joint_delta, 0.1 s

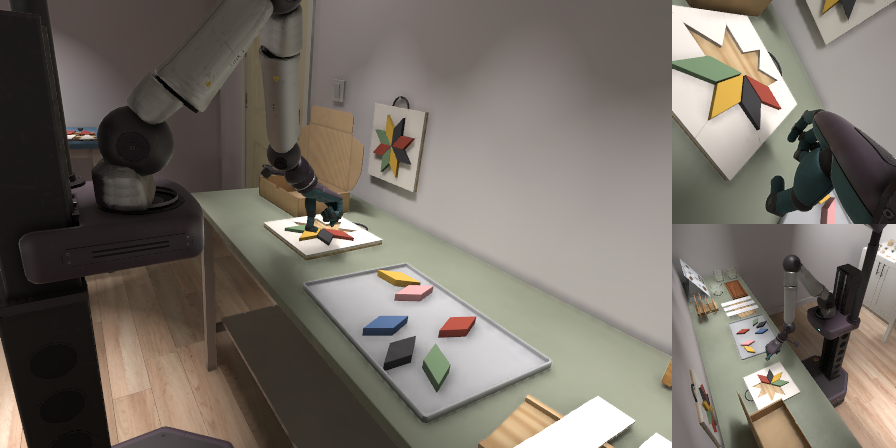R joints 16 40 32 126 45 -33 -68, 492 63 82, 8 -25 -97, 96 28 1, 32, tips 16 14 108, 16 79 109, 6 43 74, -10 40 65, -21 39 59. Torso joints 715. Base. Camera -48 -748 465, 54 76 -35, 83 -55 8

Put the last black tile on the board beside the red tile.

R638486509533435532582501t499499500i500500500m500500500r500500501l500500500 B500500500
